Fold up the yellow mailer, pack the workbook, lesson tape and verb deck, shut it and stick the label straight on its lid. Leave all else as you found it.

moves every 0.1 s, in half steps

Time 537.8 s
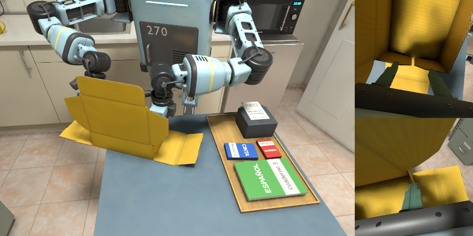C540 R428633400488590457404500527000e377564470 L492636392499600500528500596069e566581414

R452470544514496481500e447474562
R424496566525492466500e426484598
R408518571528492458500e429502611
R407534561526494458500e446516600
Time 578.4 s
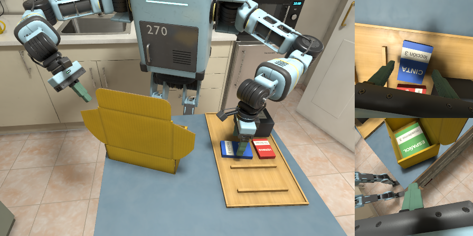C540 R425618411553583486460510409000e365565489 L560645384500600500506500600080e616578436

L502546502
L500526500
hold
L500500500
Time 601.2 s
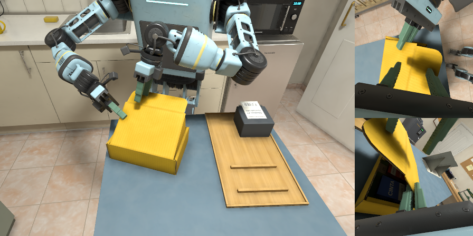C540 R460624394574529439489416447006e375596489 L473611405473594480528528592058e561581414

R498498498498500498500 L497556490465500511500
R500498500494500498500 L494552473467500511500
R504500504494500500500 L491542461479500506500e513516507
R507502509494498500500 L491536457492500503497e504506502
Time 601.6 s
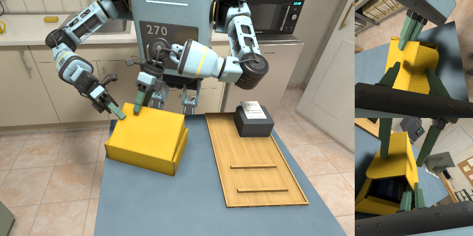C540 R459624394573527437489413451005e375597490 L472620400468587463526546585061e565587416

R507510511488498501500 L494532473e502510504
R507518515484498503500 L500532494498500502496
R509518515482496505500 L503530506
R509518515482496505500 L503526506
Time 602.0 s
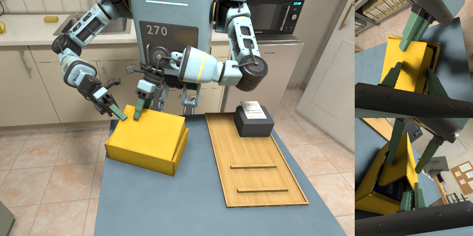C540 R460627395572520434493407464005e377604495 L472627399467587462526547585055e566589417

R507512511488498503500 L502516502
R505506506
L500500498
hold
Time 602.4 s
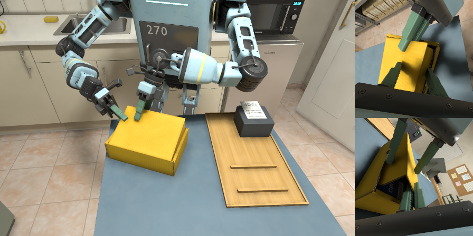C540 R460628396572519433494406467005e379608497 L472628400467587462526547585055e566590418

hold
hold
R504504504502498498517
R495502508
R463498515
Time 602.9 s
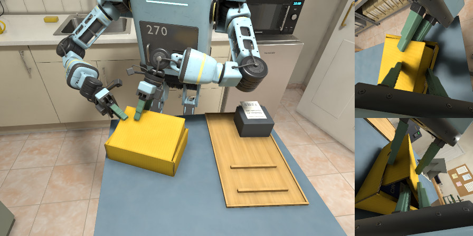C540 R460628397572519434493406466022e379608498 L472628400467586462525547584055e566591418

R432490523504500500500e470488542 L502504498500500500518
R436490523520504500500 L503512506500502500500
R451490516534510499500 L507522517500506500500
R463490511538514499500 L508526519504504498500
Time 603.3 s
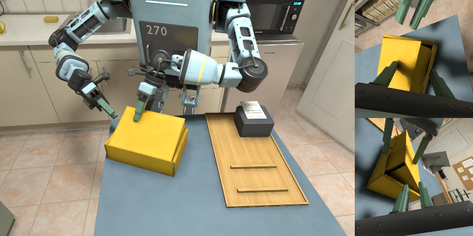C540 R447626401570527434491411454022e370598502 L472630401466586462527548584074e567592418

R473492512538514499500 L507530517510502497500
R479494512538512499500e475426484 L503530512512500497500
R477494512542514497500e485446491 L503528508512500497500
R473492514550518498500e488456495 L502530506510500497500
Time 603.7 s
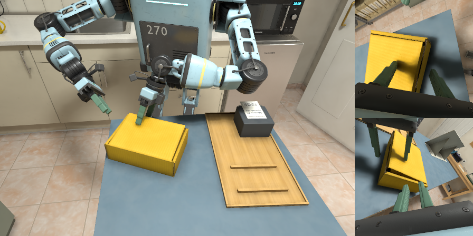C540 R441624404564545438484428432022e363581499 L473636404468589469529541587074e568594420

R470488518558520499500 L502526504506500497500
R468486519562520497500 L502518504504500498500
R468488519562520497500
R468486517562520499500
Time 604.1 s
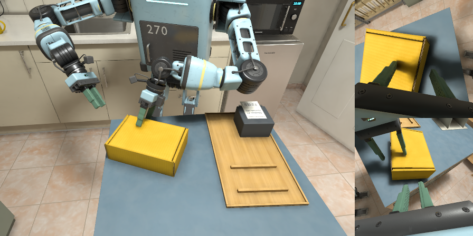C540 R434621408556569454471465411022e362573497 L473637404468590469528540587075e568595420

R468484519562520499500
R468482521560520497500e506468472
R474482518554518498500
R485488509530510498500
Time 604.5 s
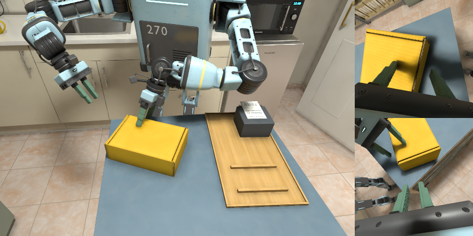C540 R428618413553583480456506410022e363567492 L473637404468589469528540587075e568595420

hold
R500500500502500500500
hold
R500500498
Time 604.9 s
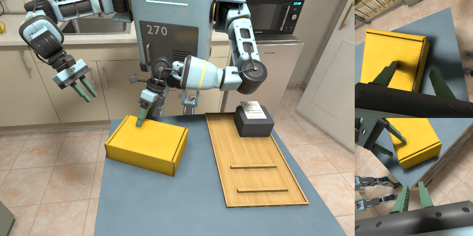C540 R427617413553583483455510411022e364567491 L473637404468589469528540587075e568595420

hold
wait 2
R500502496
hold
hold
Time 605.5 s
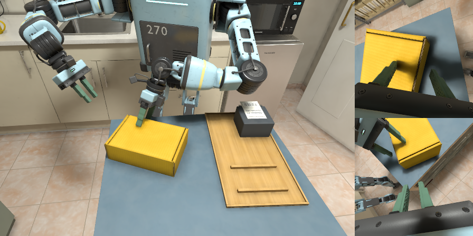C540 R427618413553583483455510411022e364567491 L473637404468589469528540587075e568595420

R498500500
L500514502
L500496502
L502472502
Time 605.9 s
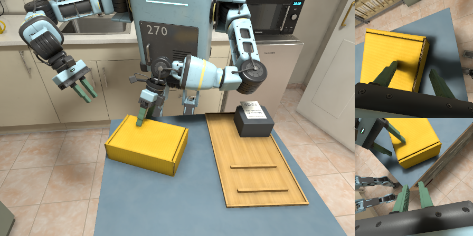C540 R427618413553583483455510411022e364567491 L473637404469590471529539588073e567594420

L500450500
L500440500
L500458502
L500484500
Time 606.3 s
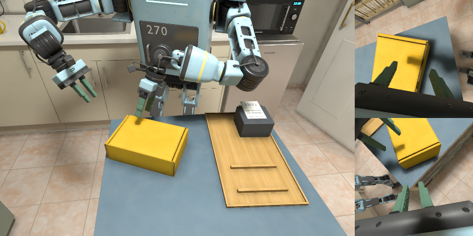C540 R427617413553583483455510411022e364567491 L473626405469591472529538588073e566590418

hold
hold
hold
B498500505
B492501519
